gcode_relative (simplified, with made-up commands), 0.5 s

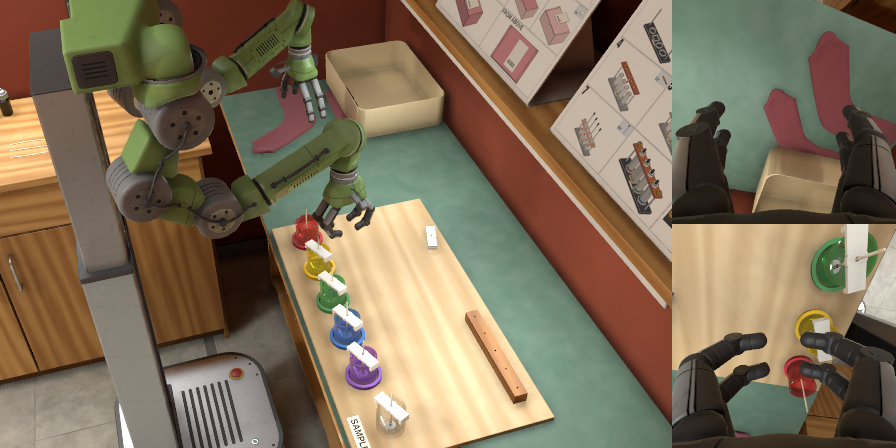R 414 -136 124, -1 0 -100, -98 -22 1, 32, tips 19 -24 130, 18 24 131, -18 24 131, -18 -24 131. L 451 346 167, 0 0 -100, -26 97 0, 126, tips 18 74 147, 18 -74 146, -18 -74 147, -18 74 147. Base. Camera 8 -1431 1301, 22 73 -65, 95 -30 -2

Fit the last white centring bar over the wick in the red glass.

T1 G91 G1 X113.0 Y1.3 Z-28.8 A0.0 B0.1 C-16.3 S32.7
T2 G91 G1 X0.5 Y0.0 Z-0.2
